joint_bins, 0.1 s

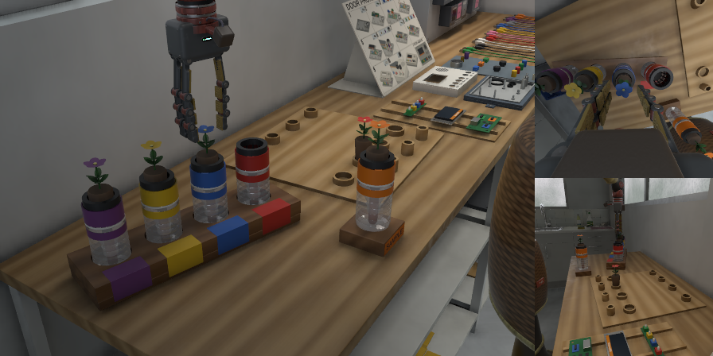R joints -44 30 22 74 0 53 42, 514 475 232, 0 0 -100, 3 -100 0, 54. Torso joints 295. Base. Camera -304 927 614, 72 -51 -47, -59 -81 -3

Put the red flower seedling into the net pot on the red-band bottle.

130 124 128 131 128 130 126 104 128 128 128 128
